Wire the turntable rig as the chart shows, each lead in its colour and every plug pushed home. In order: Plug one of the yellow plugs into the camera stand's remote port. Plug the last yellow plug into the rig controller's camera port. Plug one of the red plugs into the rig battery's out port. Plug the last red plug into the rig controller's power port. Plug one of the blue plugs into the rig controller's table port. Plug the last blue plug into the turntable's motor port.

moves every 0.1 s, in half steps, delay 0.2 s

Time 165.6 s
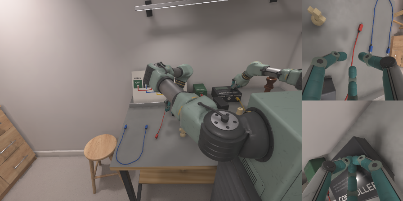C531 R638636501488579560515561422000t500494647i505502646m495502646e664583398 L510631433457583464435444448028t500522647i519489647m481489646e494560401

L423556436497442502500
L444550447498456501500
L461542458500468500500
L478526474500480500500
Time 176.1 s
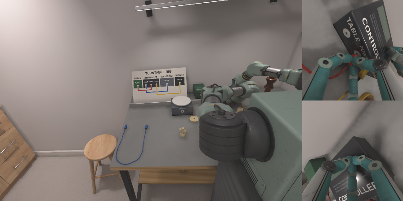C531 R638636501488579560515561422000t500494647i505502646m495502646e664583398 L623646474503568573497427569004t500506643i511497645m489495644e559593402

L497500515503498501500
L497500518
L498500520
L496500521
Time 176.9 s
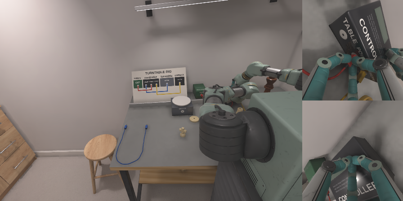C531 R638636500488579560515561422000t500494647i505502646m495502646e664583398 L624647476502566575497425566005t500506643i511495644m489494644e561594401

L496498505i475509483m522509485
L497498499i490502496m509502496
L497494495t500501500i500499500m499500500
L498488492i500499500
L497478483t500502500i501499500m499499500
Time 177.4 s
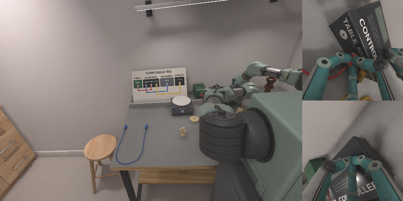C531 R638636500488579560515561422000t500494647i505502646m495502646e664583398 L624647476502566575497425566006t500507643i512495645m489494644e561594401

L495464475t500503500i501499499m499499499
L484446468497502499500t500509501i505496500m495496500
L466432466496502500500t500511502i505495501m494496501
L435422468491502501500t500510502m496497502
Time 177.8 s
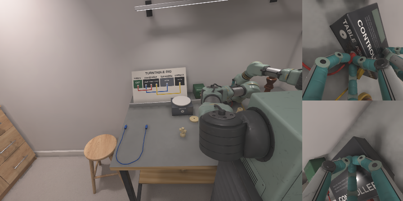C531 R638636501488579560515561422000t500494647i505502646m495502646e664583398 L624644474502566575497425566010t500509643i514494645m487493644e559593402

L406418467487502501500t500506502i502498501m498499502e391450531
L382420469480502502500t500503501i501499501
L368424468476502502500t500502501m499500501
L359430469471502503500
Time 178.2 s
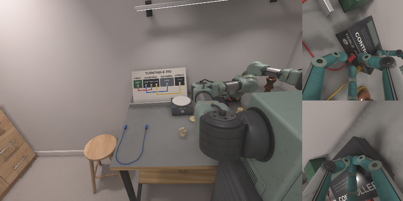C531 R638636501488579560515561422000t500494647i505502646m495502646e664583398 L614633469503569572498428569026t500520646i519490646m482489646e548588406

L355436469470504504500
L353442470470504504500
L353448470471504503500
L352454468473504502500
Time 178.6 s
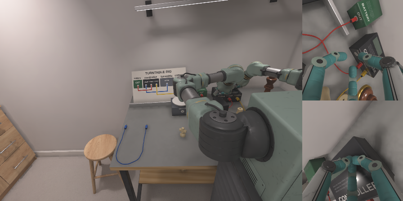C531 R638636501488579560515561422000t500494647i505502646m495502646e664583398 L594622464503578562499438578028t500522646i519489646m481489647e527580409

L350462465478504501500
L350472460482504501500
L349484456
L352502449492504502500
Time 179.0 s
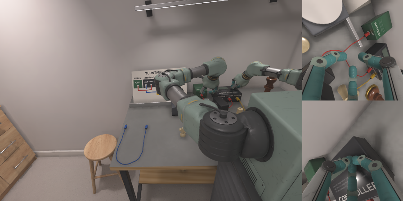C531 R638636501488579560515561422000t500494647i505502646m495502646e664583398 L574617460503585553502447585028t500522647i519489646m481489647e506573406

L357518445
L361534440498504501500
L363542439501504502500
L363548436503504501500
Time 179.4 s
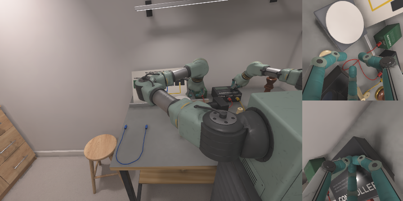C531 R638636501488579560515561422000t500494647i505502646m495502646e664583398 L549616451504587548504452587028t500522647i519489646m481489647e485572396

L363548436505504501500
L364546438508502502500
L363544439510502501500
L363542439512502500500
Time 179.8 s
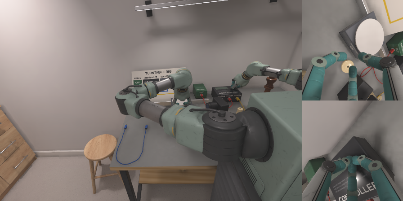C531 R638636501488579560515561422000t500494647i505502646m495502646e664583398 L528624442505587550506450586028t500522647i519489646m481489647e466577381

L361542440512504500500
L360540443512504500500
L361542444510504501500
L363542448507504500500
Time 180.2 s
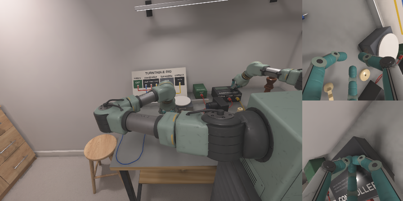C531 R638636501489579560515561422000t500494647i505502646m495502646e664583398 L507631433506584555507445583028t500522647i519489646m481489647e451579359

L365544451507504500500
L375542457
L390542467
L416538479
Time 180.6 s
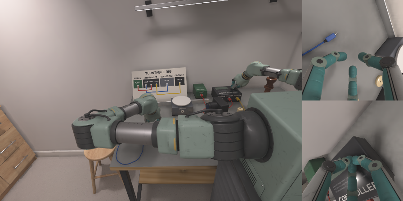C531 R638636501489579560515561422000t500494647i505502646m495502646e664583398 L489637426507582557508442581028t500522647i519489646m481489647e443574337

L441536490
L466526497
hold
hold
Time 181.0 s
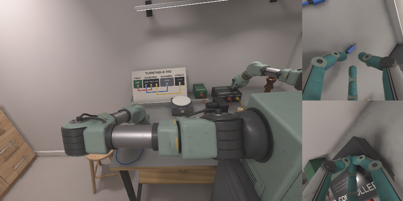C531 R638636501489579560515561422000t500494647i505502646m495502646e664583398 L473644422507581559509441580028t500522647i519489646m481489647e441570328

hold
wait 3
L504498500
L507496500
hold
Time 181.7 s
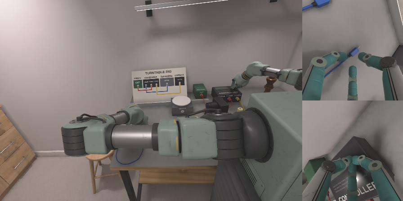C531 R638636501489579560515561422000t500494647i505502646m495502646e664583398 L471645422507581559509441580028t500522647i519489646m481489647e441570328

hold
hold
hold
L505512509498500501500
L507524519
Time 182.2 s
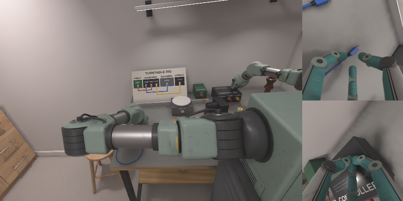C531 R638636501489579560515561422000t500494647i505502646m495502646e664583398 L472645422507581559509441580028t500522647i519489646m481489647e441570328

L508538530
L508544534
L509540532
L507532524
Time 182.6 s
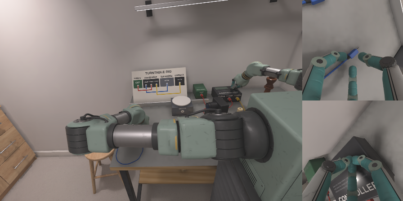C531 R638636501489579560515561422000t500494647i505502646m495502646e664583398 L473649425507581558509442581028t500522647i519489646m481489647e442572331

L505520516501500502500
hold
hold
Lt500496500i497500501m503500501
